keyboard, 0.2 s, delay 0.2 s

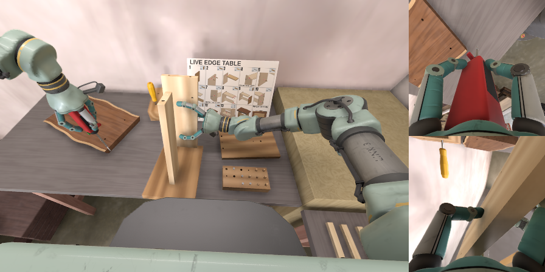R -80 480 459, -95 5 30, -29 -38 -88, 95, tips 0 7 129, 75 29 139, -65 46 142. L -385 424 369, 1 100 0, 84 0 -54, 39, tips 0 25 145, 22 -16 146, -28 -12 146. Base. Head 2 53. Camera 1524, 0 80 60, 100 0 0

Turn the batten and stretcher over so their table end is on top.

R> a5 r1 s11 k10 j2 L> x15
